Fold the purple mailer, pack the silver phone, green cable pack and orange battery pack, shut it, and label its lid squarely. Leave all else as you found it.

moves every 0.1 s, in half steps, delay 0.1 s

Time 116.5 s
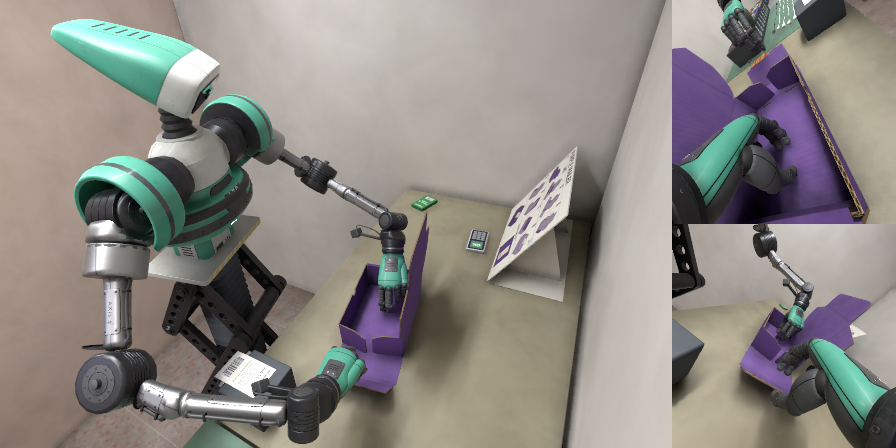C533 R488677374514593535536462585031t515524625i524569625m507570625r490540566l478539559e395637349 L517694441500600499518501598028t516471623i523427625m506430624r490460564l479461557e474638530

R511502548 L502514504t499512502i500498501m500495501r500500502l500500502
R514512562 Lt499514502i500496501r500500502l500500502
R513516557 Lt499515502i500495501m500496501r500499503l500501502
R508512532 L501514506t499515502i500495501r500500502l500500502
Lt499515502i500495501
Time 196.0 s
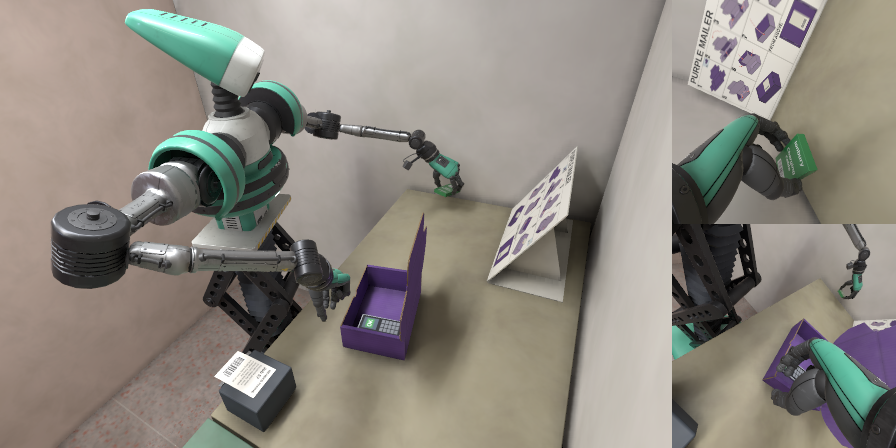C533 R480660405496599490529511595026t515526624i523567625m506568625r490540566l478539560e407574359 L586679562524594524428500570048t515493624i524430626m506430624r490459557l478459552e480618593

L431476430499522497500e472462535
L421474419498524499500
L421474417498524499500
L419476416499524497500
L421476417499524497500
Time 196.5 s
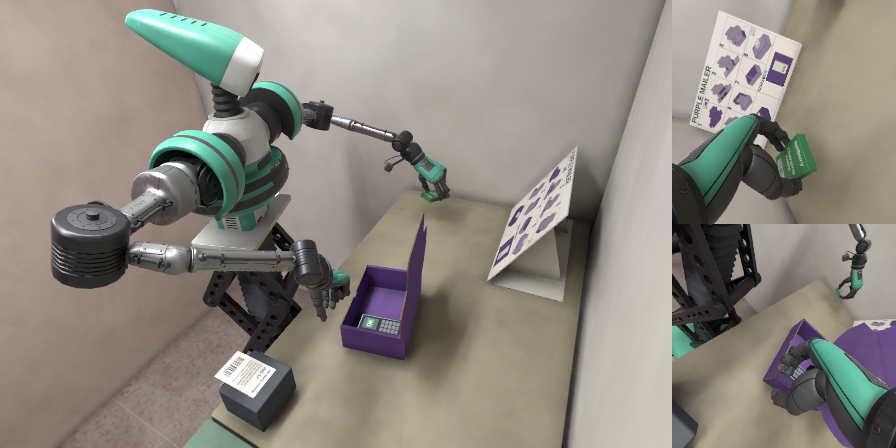C533 R479660405496599490529511595026t515526624i523567625m506568625r490540566l478539560e407574359 L569673544530593519442502581048t515493624i524430626m506430624r490457556l478458551e474610600

L420476418498524499500
L420474418498526499500
L424476416499526497500
L426480413499524497500
L433484408498524499500
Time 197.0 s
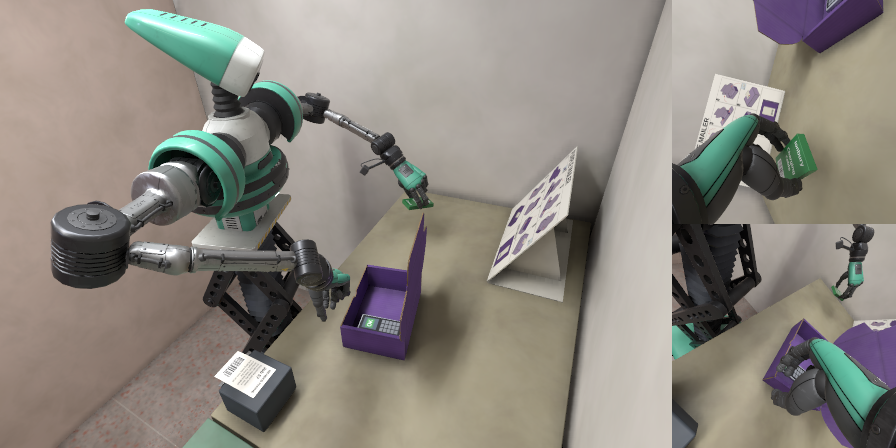C533 R479660405497599490529511595026t515526624i523567625m506568625r490540566l478539560e407574359 L550667524536592512461503592048t515493624i524430626m506430624r490457556l478458551e471605603

L442488402498524499500
L451496396498526499500
L456500392499526497500
L460500390499524497500
L460500390498524496500
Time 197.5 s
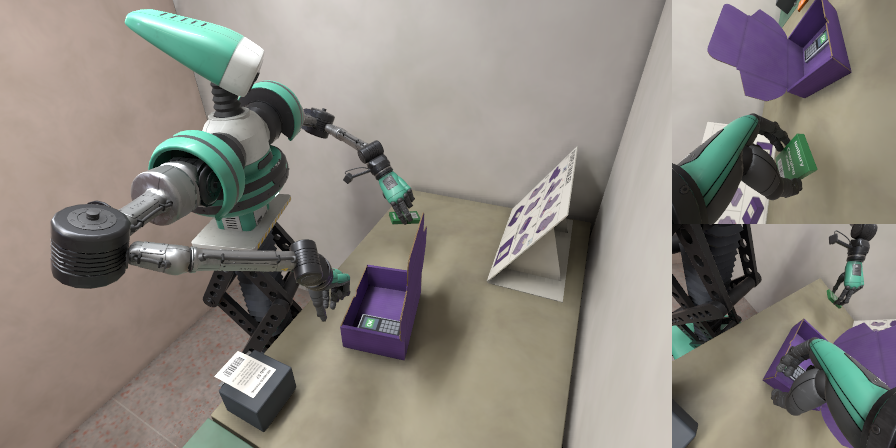C533 R479660405497599490529511595026t515526624i523567625m506568625r490540566l478539560e407573359 L535664499540592503481505598048t515493624i524430626m506430624r490457556l478458551e474619596

L460500390497524498500
L459502392498524499500
L459500392499524497500
L459500392499526497500
L460500390499526497500
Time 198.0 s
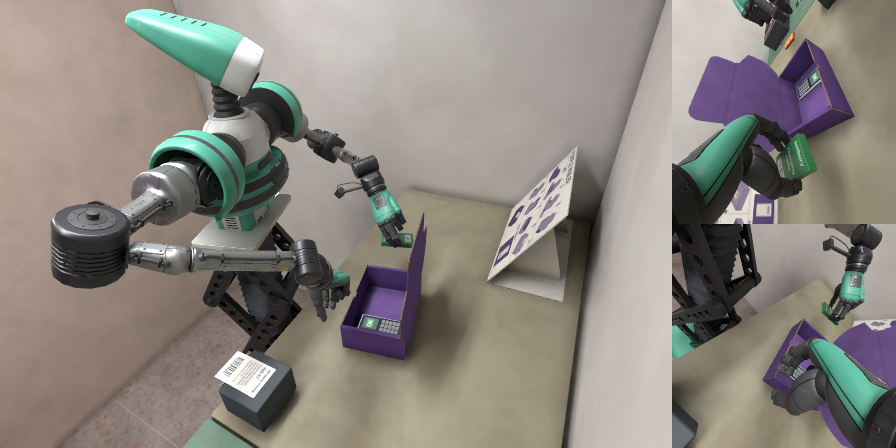C533 R479660405497599490529511595026t515526624i523567625m506568625r490540566l478539560e407573359 L526664472542591494502506600048t515493624i524430626m506430624r490457556l478458551e482635577

L459500392498524496500
L460506397498522496500
L464518409498520499500
L475542433498516499500
L484568458498510499500
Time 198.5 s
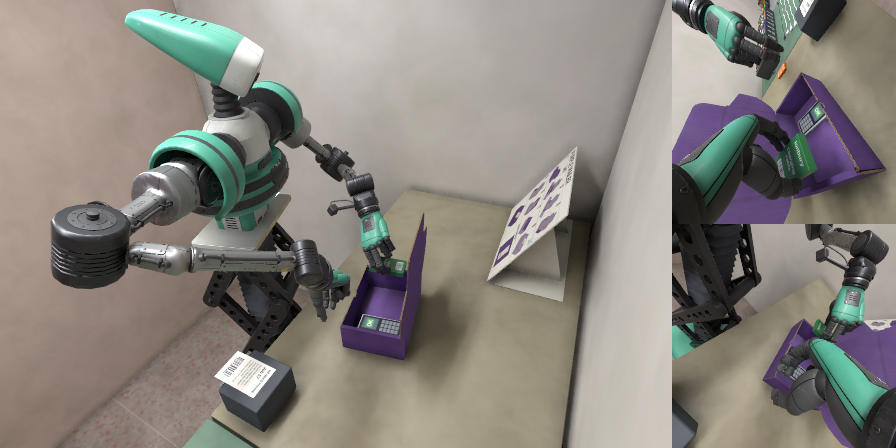C533 R479660405497599490529511595026t515526624i523567625m506568625r490540566l478539560e407573359 L516666445542589485522506597048t515493624i524430626m506430624r490457556l478458551e488642556

L492586483498506499500
L496588495
L499576502
L501560503
L499542502
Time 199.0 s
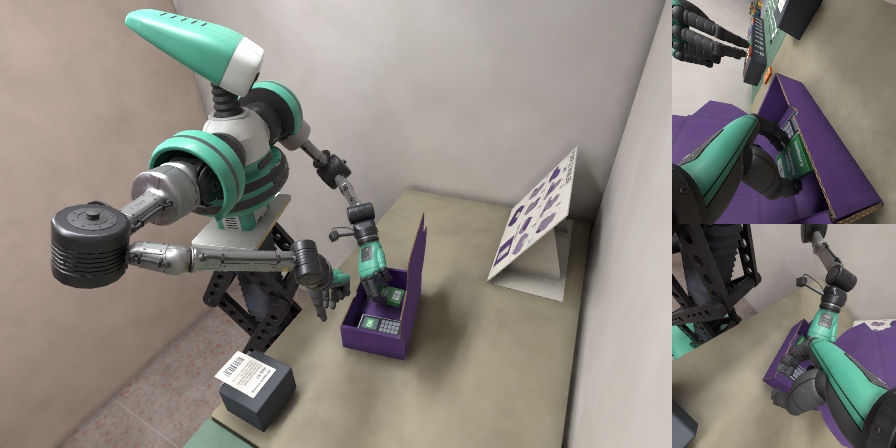C533 R479660405497599490529511595026t515526624i523567625m506568625r490540566l478539560e407573359 L514685439542589482527506596048t515493624i524430626m506430624r490457556l478458551e484646552

L499530502
L500514500
hold
hold
L500500500
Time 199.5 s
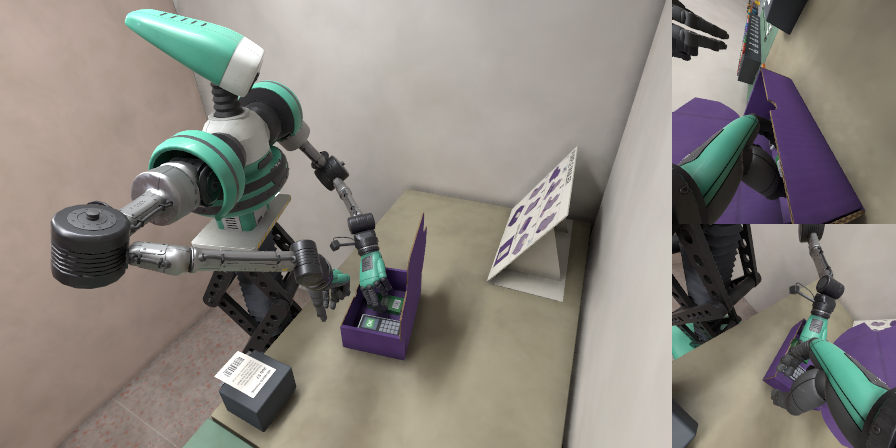C533 R479660405497599490529511595026t515526624i523567625m506568625r490540566l478539560e407573359 L514691439542589482527507596048t515493624i524430626m506430624r490457556l478458551e483647552

L500502500t501490500i499508498
Lt500497500i500503500m500501500
L500502500t500501500i500499500m500499500
Lt500501500i500499500m500498500
Lt500502500i500498500m500497500
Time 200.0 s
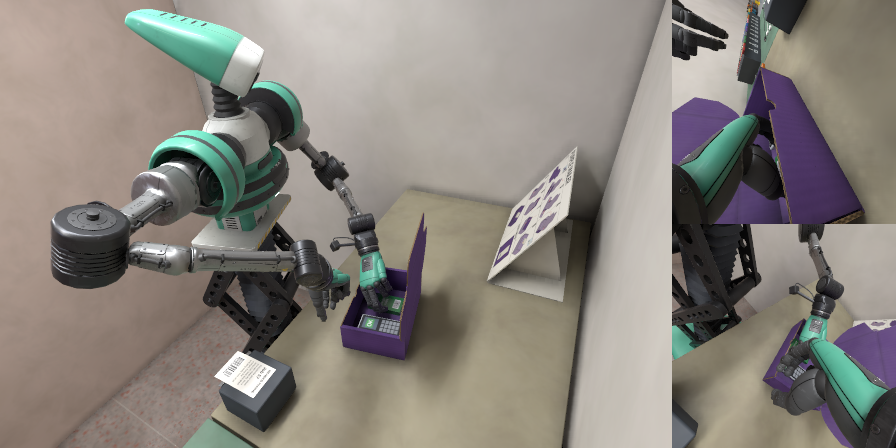C533 R479660405497599490529511595026t515526624i523567625m506568625r490540566l478539560e407573359 L514692439542589482527507596050t515494624i524429626m506430624r490457556l478458551e483647552

Lt500502500i500498500m500497500
Lt500505500i500493500m500493501r500501501l500501501
Lt500508500i499484499m500485501r500501502
Lt500504500m500486501r500502506l501502505
Lt500499500r500501504l501501503
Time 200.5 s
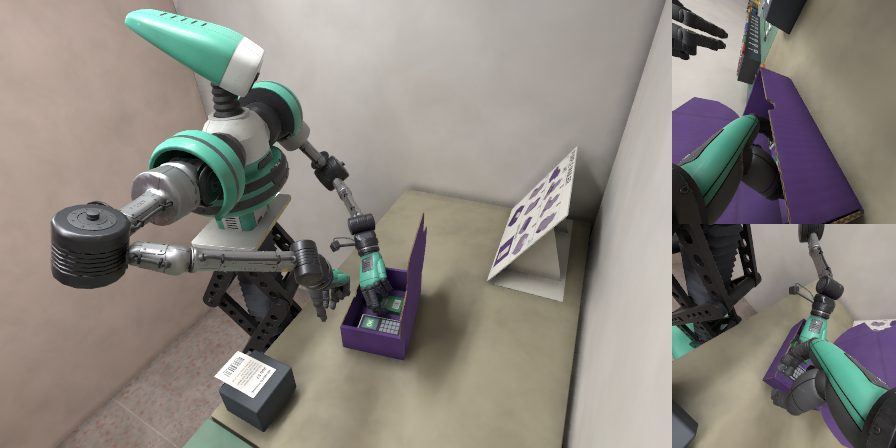C533 R479660405497599490529511595026t515526624i523567625m506568625r490540566l478539560e407573359 L514692439542589482527507596064t515500624i524420626m506421625r490458557l478459551e483647552

R501500496t500497500i500503500m500503501 Lt500496500l501501506
R505504474499502497500t500491500i500509500m500508501 Lt500495500r500502503
R508510448500506493500t500486500i500514500m500513500 Lt500496500m500499500r500502503l500501504
R515516416501508491500t500483500i500517500m500516500 Lt500497500r500501503
R518520397499510490500t500484500i500516500m500516500 L500494500
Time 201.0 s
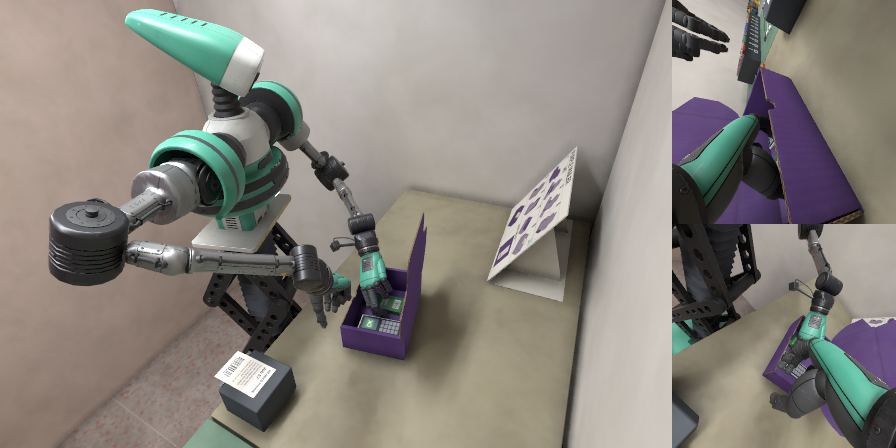C533 R480661400498599490531510595042t515518624i523576625m506575626r490540566l478539560e407572359 L514692439542589482527507596070t515497624i523412625m506412626r490461563l479461558e483647552

R519524388500512488500 L500472500r500499501
R518524385500514488500 L500442500r500499501
R519524383500514488500i500501500 L500410500r500499501
R519522383498512489500 L501394498r500500501
R519524383498512489500 L501400498
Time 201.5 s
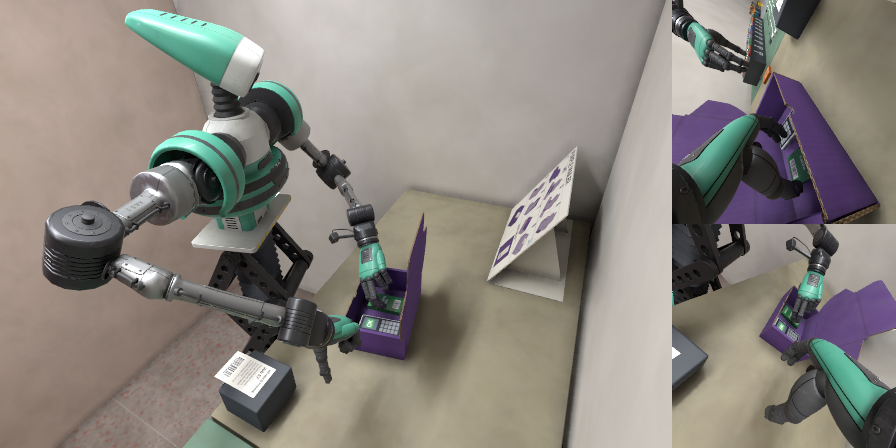C533 R486666373507599490541506591074t515503624i523591625m506591626r490540566l478539560e404575359 L513682439542589482527507596069t515496624i523411625m507411626r490460565l478461559e485646553

R518524385499514490500 L501420498
R520526386500514488500 L500454500
R519526391499512487500
R514534409499510490500
R512540431499508494500 L500500500
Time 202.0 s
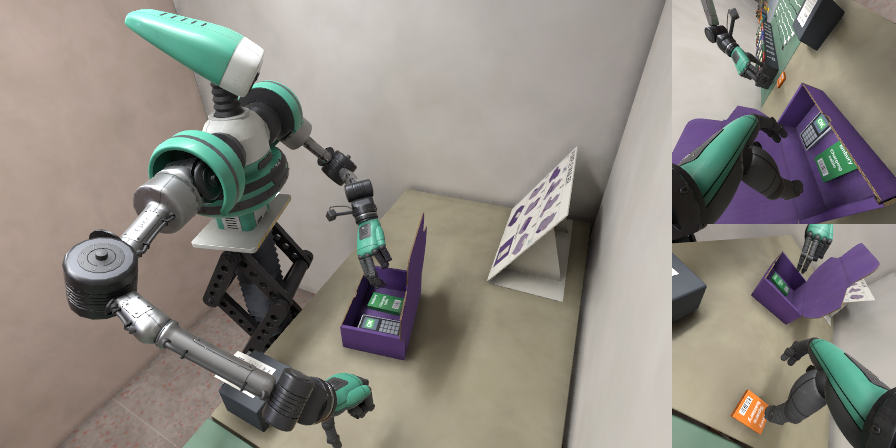C533 R491672344516598489551501586074t515502624i523591626m506591626r490540566l478539560e406590358 L514665439542589482527507596069t515496624i523411625m507411626r490460566l478461559e490642551

R506542461498506496500
R504538483
R499524497
hold
hold
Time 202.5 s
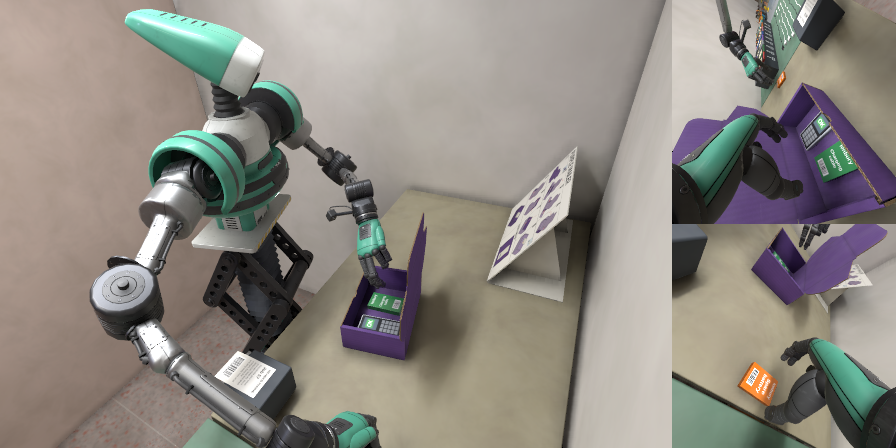C533 R493681334519597488555500584074t515502624i523591626m506591626r490540566l478539560e410602359 L514666439542589482527507596069t515496624i523411625m507411626r490460566l478461559e490642551

hold
hold
R503516499
R504534498
R503550499
R503550499
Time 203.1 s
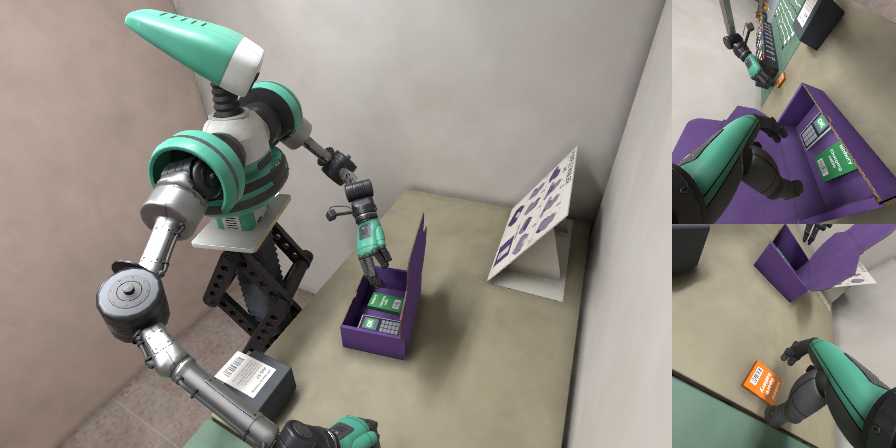C533 R493686334519597488555500584074t515502624i523591626m506591626r490540566l478539560e411605360 L514666439542589482527507596069t515496624i523411625m507411626r490460566l478461559e490642551

R502544501
R500532500
hold
R500504500
hold
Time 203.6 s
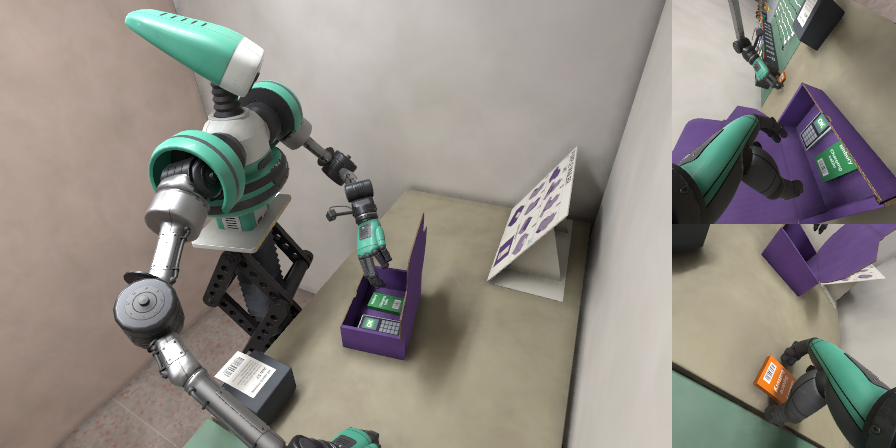C533 R494694334519597487555500584074t515502624i523591626m506591626r490540566l478539560e414612362 L514666439542589482527507596069t515496624i523411625m507411626r490460566l478461559e490642551

Rt500503500i500498500m500497500
Rt500505500i500496500m500495500
R500500500502500501500i500496500
Rt500504500i500495500m500495500
Rt500504500i500495500m500495500
Rt500504500i500495500m500495500
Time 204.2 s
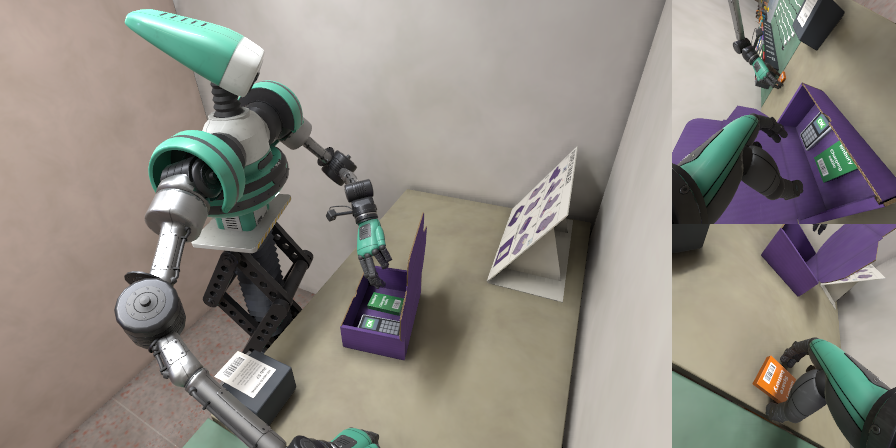C533 R494694334519597488555500584065t515507624i523587625m506586626r490540566l478539560e414612362 L514666439542589482527507596069t515496624i523411625m507411626r490460566l478461559e490642551

Rt500504500i500495500m500495500
Rt500504500i500495500m500495500
Rt500504500i500495500m500495500
Rt500504500i500495500m500494500
Rt500504500i500495500m500494500
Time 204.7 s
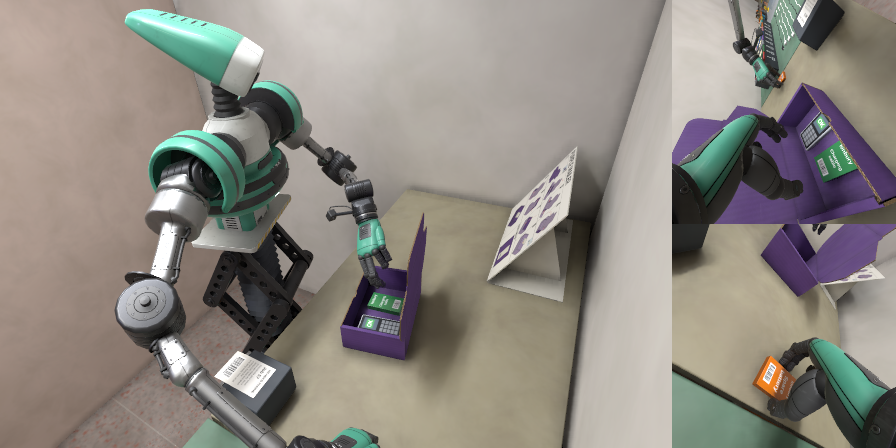C533 R494694334519597488555500584052t515513624i523581625m506578626r490540566l478539560e414612362 L514666439542589482527507596069t515496624i523411625m507411626r490460566l478461559e490642551

Rt500499500i501495500m500499500
Ri501495500
Ri500495500
Rt500501500i500499500m500499499
Rt501507500i500498500m500496499r500501499l501500499
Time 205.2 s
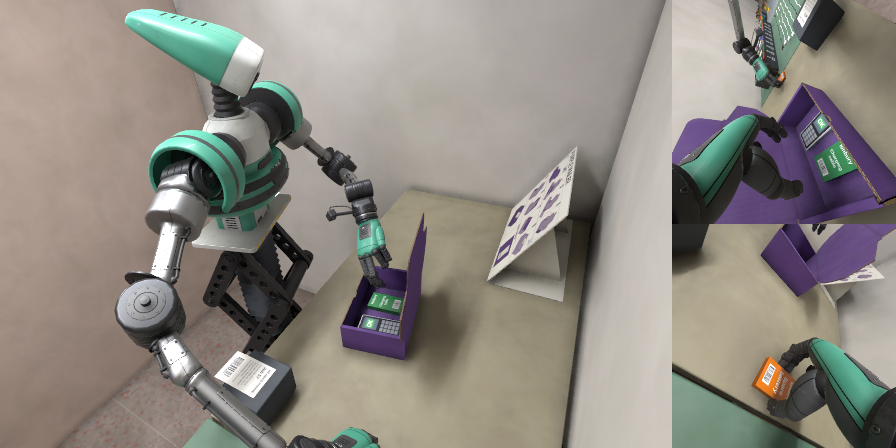C533 R494694334519597488555500584049t515512625i524575626m506576626r490540566l478539560e414612362 L514666439542589482527507596069t515496624i523411625m507411626r490460566l478461559e490642551

Rt501512499i499496499m500494499r500500497l501500497
Rt501515498i499494499m500493498
R500496500i499493499r500500497l501500497
R500472500i500492499m500492498r500500497l501501497
R501442498r500500497
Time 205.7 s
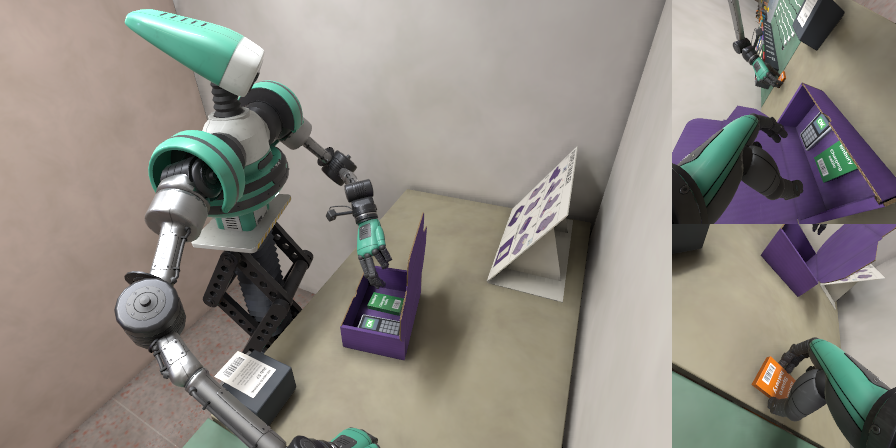C533 R494694334519598488555500584046t515514624i523575625m506575625r490540563l479539557e414612362 L514666439542589482527507596069t515496624i523411625m507411626r490460566l478461559e490642551

R501424498t500514498r500500497l500500498
R500426500i499493499r500500497l500500498
R499452502
R500480500500500500500
Rr500501498l500501498
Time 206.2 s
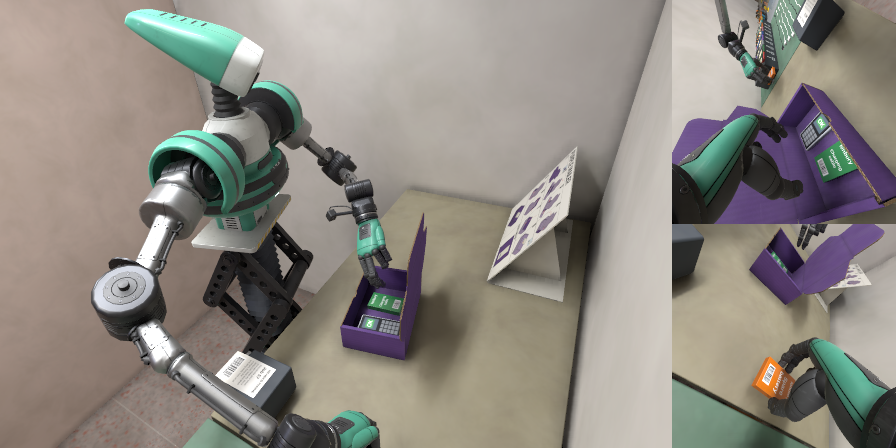C533 R494679334519597488555500584045t515514624i524574625m507574625r490540559l479540553e410602359 L514666439542589482527507596069t515496624i523411625m507411626r490460566l478461559e490642551

hold
hold
R502490523t501514498r499501499l500501499
R506480549498496499500
R509470578498494499500
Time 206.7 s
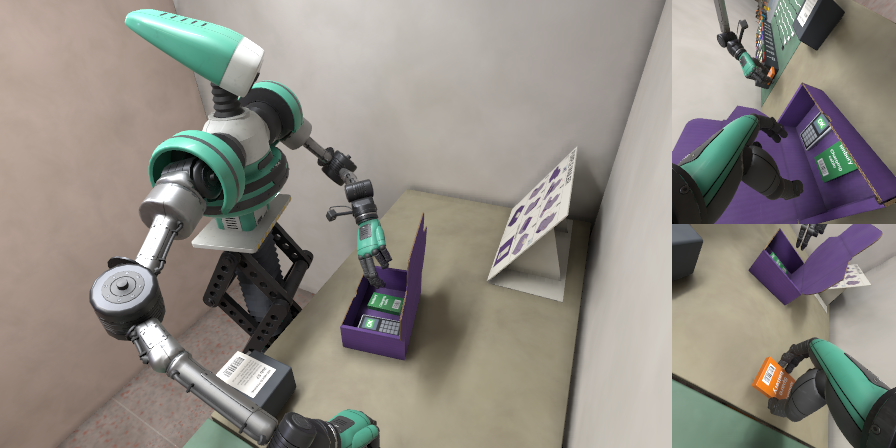C533 R494679335519598488555500584045t515514624i524574625m507574625r490541557l479541551e409601359 L514666439542589482527507596069t515496624i523411625m507411626r490460566l478461559e490642551

R511466596500492500500r500502499l500501500 L501500506
R511464608500492500500 L507500522
R511464610501492498500 L515502546
R512464609501492498500 L523504570
R514466610500492500500 L528506588
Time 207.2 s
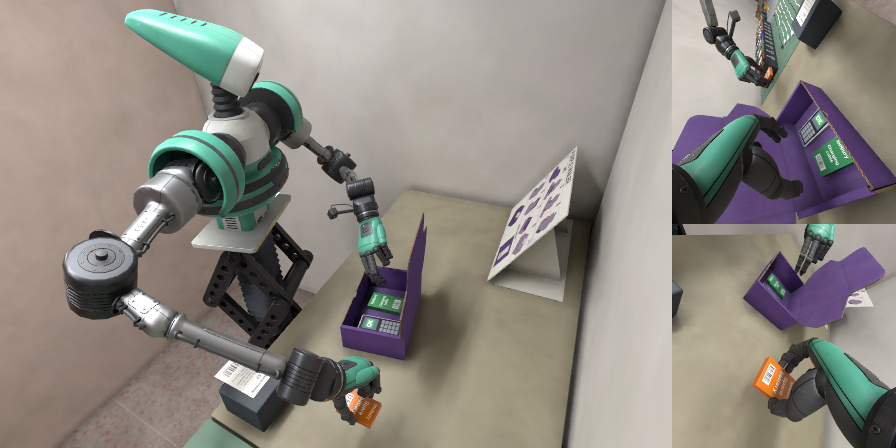C533 R496671358519597488550501587045t515514624i524574625m507574625r490543556l478542551e405586358 L515666443542589482527506596069t515496624i523411625m507411626r490460566l478461559e489641555

R517470609500492500500 L532506597
R522478608501494498500 L533506599
R527488609503494499500 L532508600
R531496609502494501500 L533508599
R534498609500494500500 L533506599
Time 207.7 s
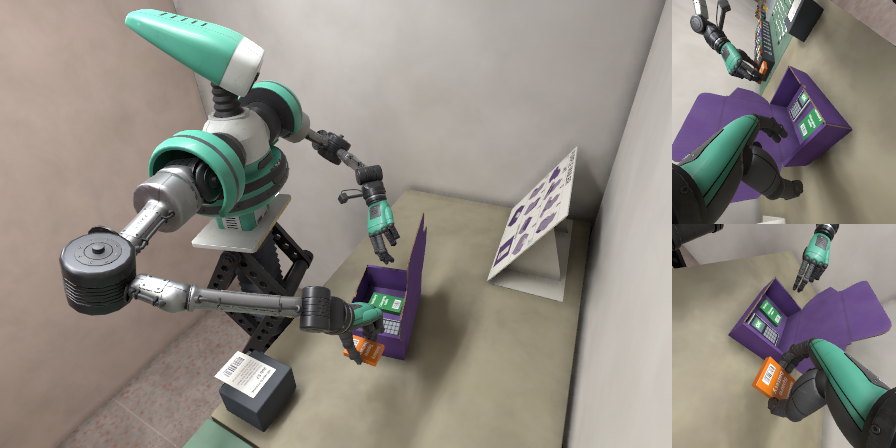C533 R500665386520597490544500590045t515514624i524574625m507574625r490543556l478542551e406588358 L522668467542589482527507596069t515496624i523411625m507411626r490460566l478461559e485633577

R536498610501494498500 L532506593
R536498610501492498500 L528506581
R536500610500492500500 L521504562
R534500611500492500500 L512502537500498500500
R533500610500494500500
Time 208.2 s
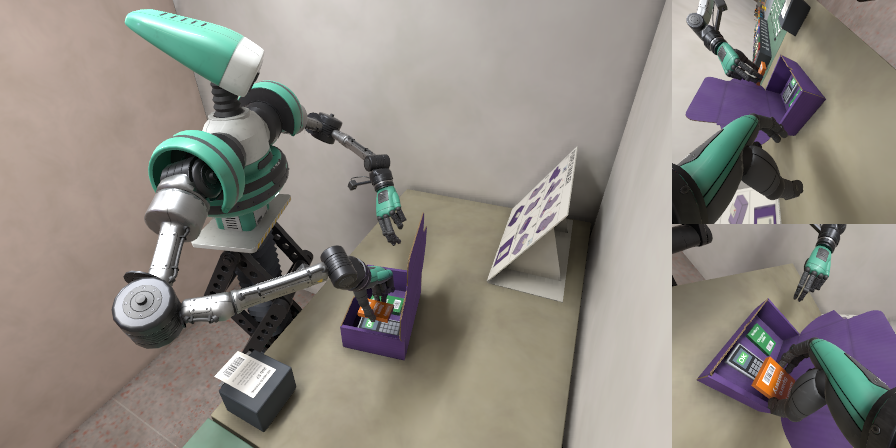C533 R509665413521597492538500592045t515514624i524574625m507574625r490543556l478542551e416614362 L530669488542589482527507596069t515496624i523411625m507411626r490460566l478461559e480620592

R531504606500494500500
R530514596501494498500
R523536575501494498500
R514560552
R504578527500498500500
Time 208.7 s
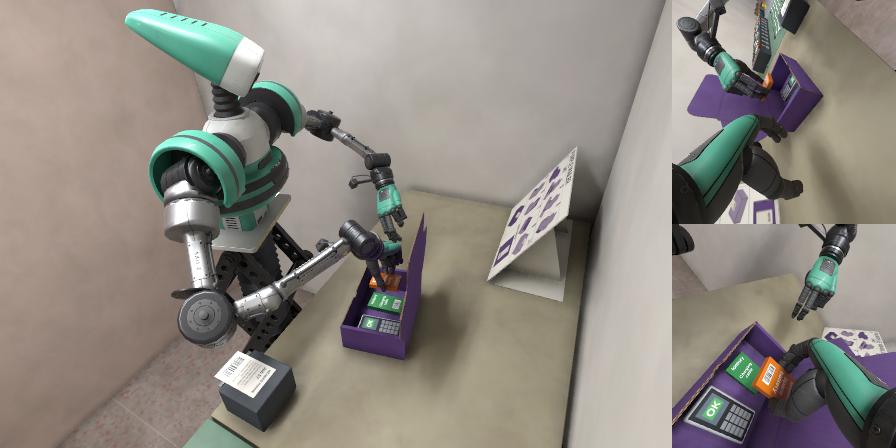C533 R516668438521597493533500594045t515514624i524574625m507574625r490543556l478542551e432629373 L530669489542589482526507596069t515496624i523411625m507411626r490460566l478461559e479619594

R499584509
R498574499
R499558497
R500540500
R500528500
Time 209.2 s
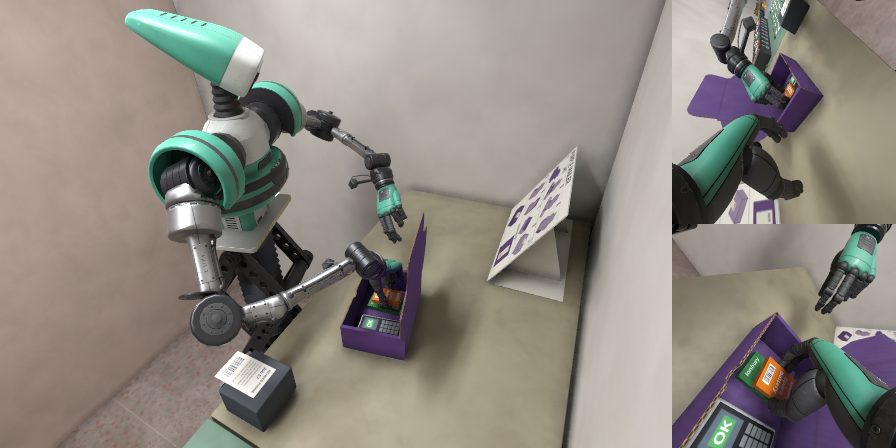C533 R517686441521597493532500595045t515514624i524574625m507574625r490543556l478542551e431635378 L530669489542589482526507596069t515496624i523411625m507411626r490460566l478461559e479619593

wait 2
R500500500
R500500500
hold
Rt501507499i500497499m500496499
Rt500501500i500501500m500499500
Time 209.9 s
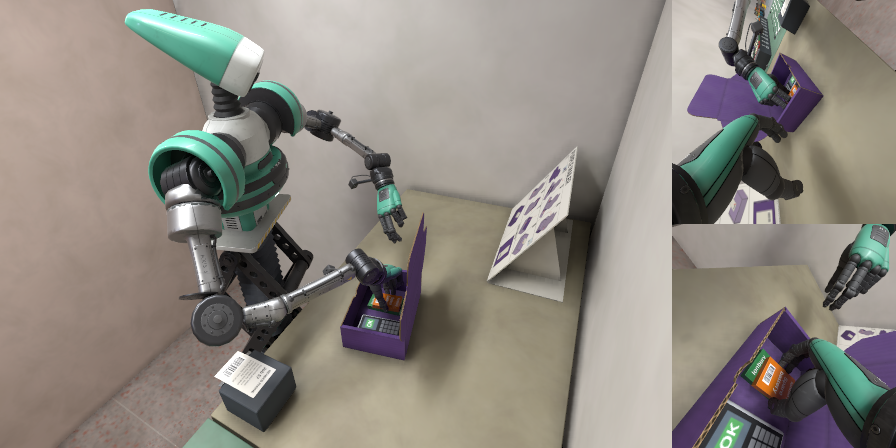C533 R517690441521597493532500595045t515514624i524574625m507574625r490543556l478542551e431636378 L530669489542589482526507596069t515496624i523411625m507411626r490460566l478461559e479619593

Rt500499500m500501500
Rt500499500i500502500m500502500
Rt500498500i500503500m500503500
Rt500498500i500503500m500503500
Rt500497500i500507500m500506500r500499504l501498502
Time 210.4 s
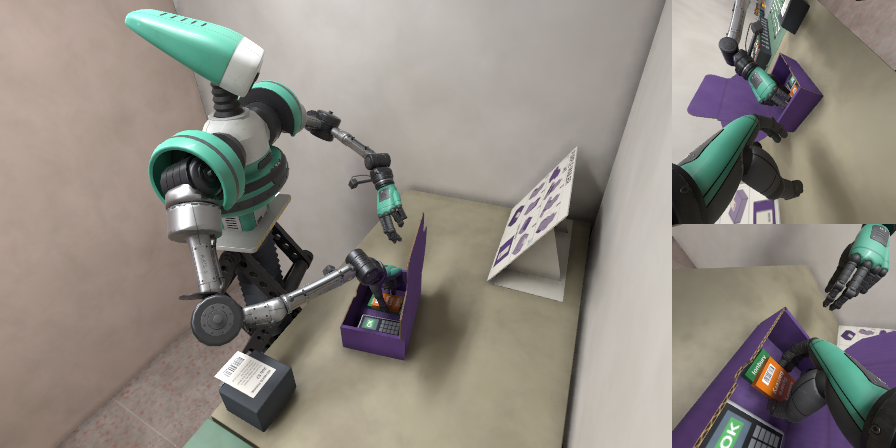C533 R517690441521597493532500595051t515511624i524577625m507577625r490543556l478542551e431636378 L530669489542589482526507596069t515496624i523411625m507411626r490460566l478461559e479619593

Rt500499500l500499503
Rt500501500i500503500r500497504l501498506
Rr500499505l500499504
R500486500r500499505 L500490500
R500462500t500501500r500500504l500500502 L500472500
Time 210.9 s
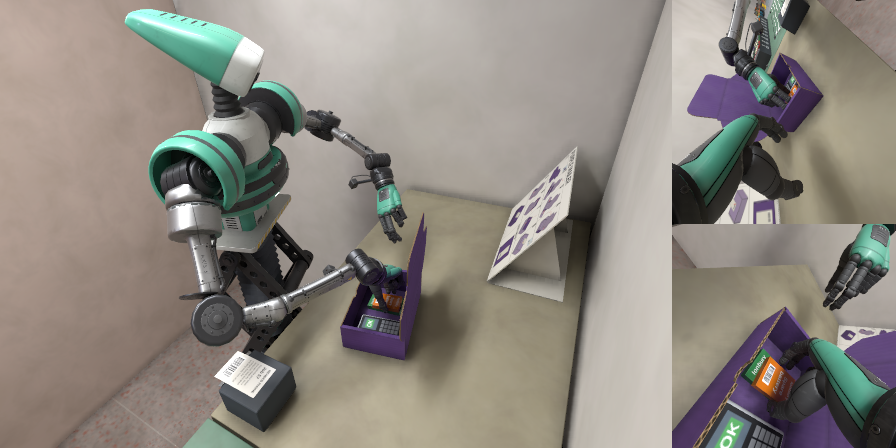C533 R517690441521597493532500595057t515511624i524582625m507582625r490540562l478540556e431636378 L530669489542589482526507596069t515496624i523411625m507411626r490460566l478461559e479619593

R501432498 L500454500
R500408500r500500502 L500448500
R500404500r500500501l500500501 L500458500
R500416500
R500444500
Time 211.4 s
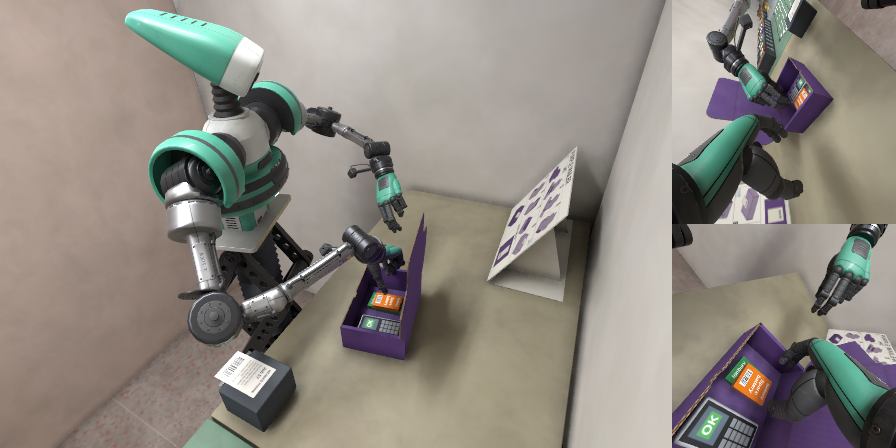C533 R517671441522597493532500595056t515511624i524582625m507582625r490540566l478540558e433632375 L530660489542589483526506596069t515496624i523411625m507411626r490460566l478461559e480616594

R500472500l501500501
R500494500
Rl501499501
hold
L500498500
B497495498
B491486494
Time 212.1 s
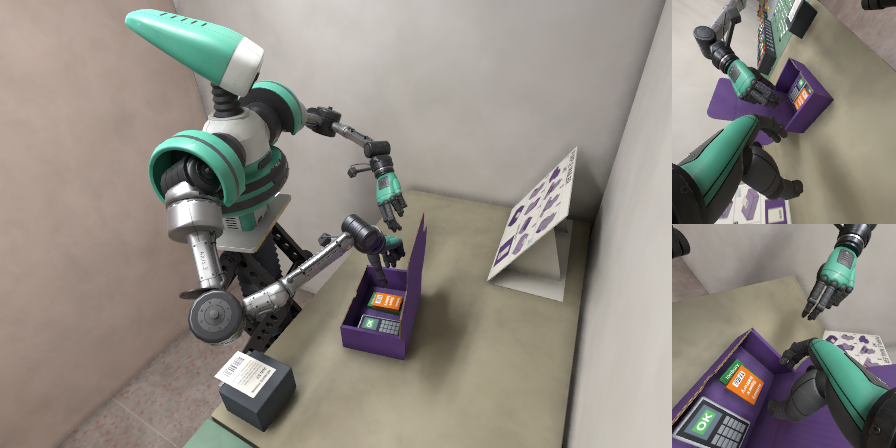C533 R517666441521597493532500595056t515511624i524582625m507582625r490540566l479539560e434630374 L530660489542589482526507596069t515496624i523411625m507411626r490460566l478461559e480616594

B484476489
L491496492 B479469485
B477464483
B476463483
B478466484
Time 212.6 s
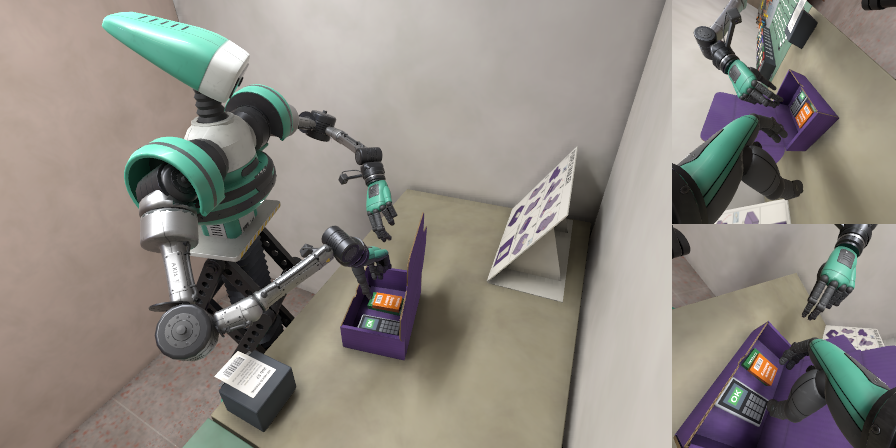C533 R505666428521597492536500593056t515511624i524582625m507582625r490540566l479539560e420630365 L520659476541589481530507595069t515496624i523411625m507411626r490460566l478461559e474616583

B482473487
L504500505500500500500 B488481491
B494491496
hold
hold
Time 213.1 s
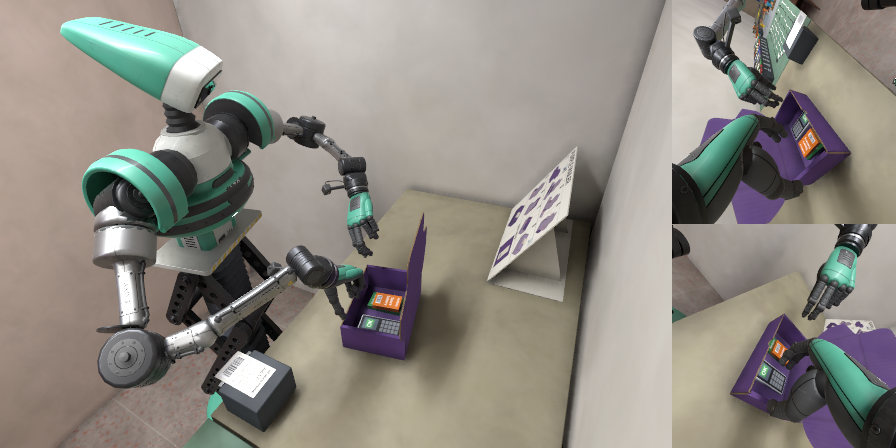C533 R491666415521597492539500592056t515511624i524582625m507582625r490540566l479539560e404630355 L508659462541589480534506594069t515496624i523411625m507411626r490460566l478461559e467616571

hold
hold
hold
R503482502504514498500t500502500i500498500m500498500
R515466510507532497500t500505500i500495500m500495500
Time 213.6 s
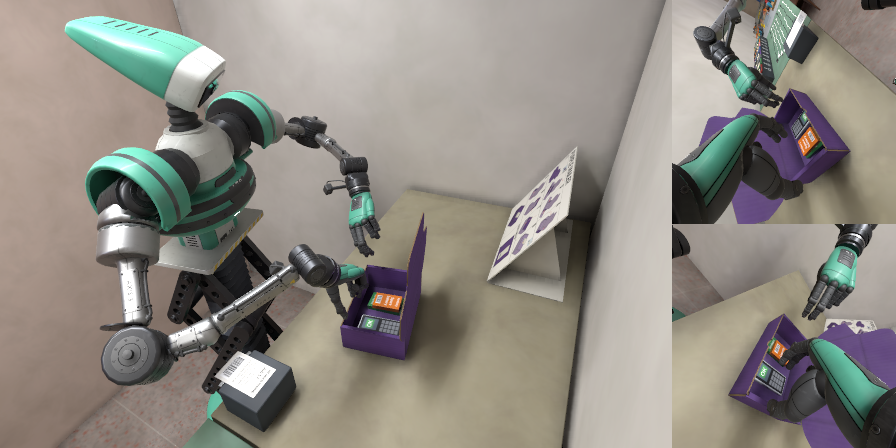C533 R492666416521597491539500592056t515511624i524582625m507582625r490540566l479539560e404630355 L509659463541589479534506594069t515496624i523411625m507411626r490460566l478461559e467616571

R527448518511548495500t500505500i500495500
R530438520513558494500t500505500i500495500m500495500 L502502504499500502500t500497500i500504500m500503500
R532430521516566494500t500504500i500496500m500496500 L509504508494502513500t500491500i500509500m500508500
R532428521516568494500t500504500i500498500 L516508515489504528500t500488500i500513500m500512500
R532428521516568494500t501515498i499492499m499492498r500500498l500500498 L527512525480506544500t500488500i500512500m500512500
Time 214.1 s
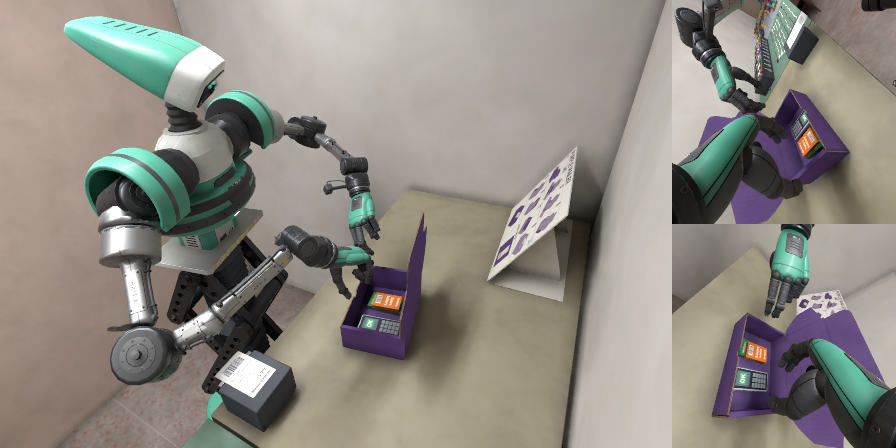C533 R498654419520598492572491569044t515517624i524576625m507576625r490540566l479539560e407633358 L509660463538590478534508594063t515492624i523415625m506414626r490460566l478461559e467615571

R533428522516566494500t500501500i500499500m500499500r500501500l500501500 L532518531475508556500t500498500i500501500m500502499
R532430524515568495500i500501500m500501500r500500501 L533526529473508556500t501485498i500507499m500507498r500499498l501500499
R532430524513568494500m500504501r500500501l500500501 L526532522476508551500t500498500i500503500m500504500r500500501l501500500
R531430523513568494500 L514536507483506537500t500497500r500500501
R532428521513564494500 L505536496490504522500t500491498i500505499m500505499r499500500l500500499
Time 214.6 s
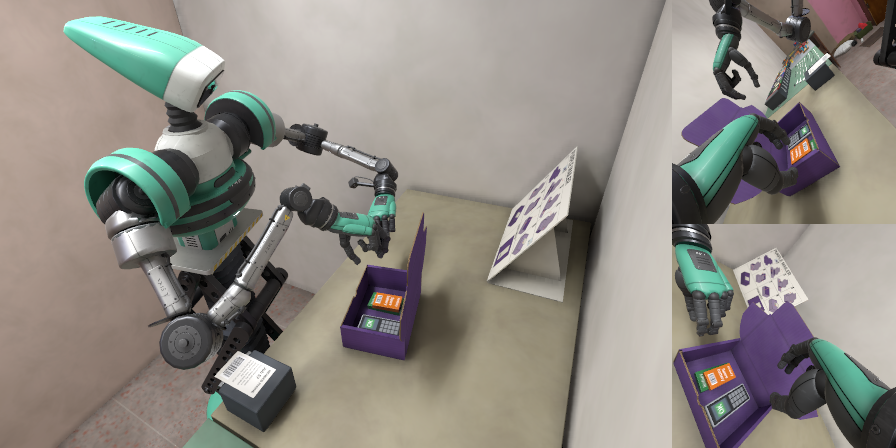C533 R506636425520598493597481517039t515520624i524574625m506574625r490540566l479540560e423638371 L515665469497591459530540587034t516476624i523428625m506427624r490460565l479461559e468622566

R538430515512558496500 L500526493495502511500t500501500i500499500m499500500r499500500l500500501
R549434509509546497500e582454547 Lm500499500
R568444495507530497500e568438516 Li500497501r500500501l500500501
R583456480504516498500e553428489
R580476473e535444487
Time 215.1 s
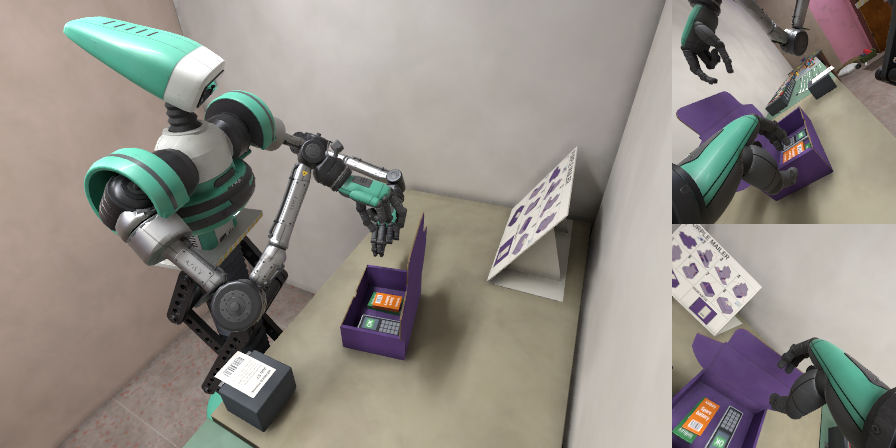C533 R518620427521598493593478471040t515520624i524574625m506574625r490540566l479539560e443630384 L515670468486588455527547584035t515478624i523428625m506428625r490460566l479461560e469627562

R567490475e520466494
R540500486
hold
hold
hold
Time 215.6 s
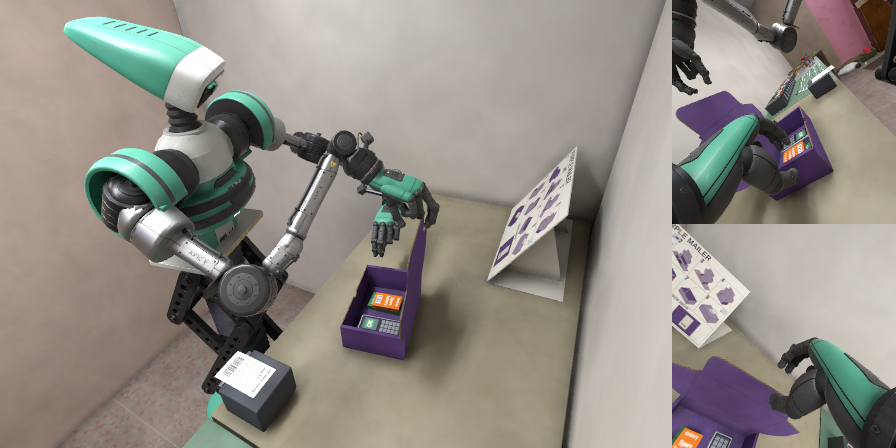C533 R532616423521598493592478469040t515520624i524574625m506574625r490540566l479539560e449621383 L515670468486588455527547584036t515479624i523428625m506428625r490460566l478461560e469627562

hold
hold
R500512500t500503500i500498500m500497500 L499508494t500498500i500503500m500502500
R497526501t500505500i500495500m500495500 L496520488t500495500i500505500m500504500
R497540501498500499500t500505500m500495500 L492532483
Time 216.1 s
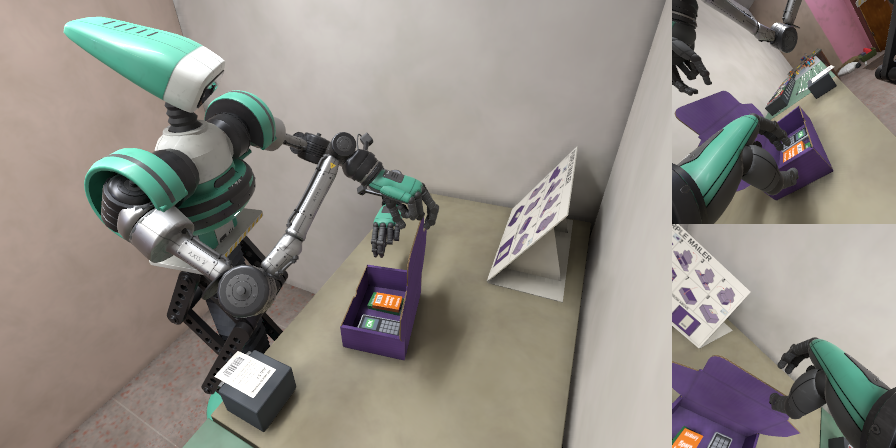C533 R532618423521598493592478469037t515521624i524573625m506573625r490540566l479539560e448622383 L515671467486588455527547584034t515478624i523429625m506429625r490460566l478461560e469627562

R497546501t500504500i500495500m500495500 L492538480t500498500i500502500m500501500
R497550501t500499500i501500500m500499500 L493540478t501487497i499507498m500506498r500500498l500500498
R498548499t501509498i500495499m500495498r500500499l500500499 L493540478t500499500i500501500m500501500r501500500l501500500
R498542499t500501500i500498500m500498500r499500500l501500500 L493534481t500490498i500506499m500505499r500500498l501500499
R497534501499500497500t500507498i499496499m500496499r500500499l500500499 L493528486t499506502i501497501m500498502r500500501l500500501
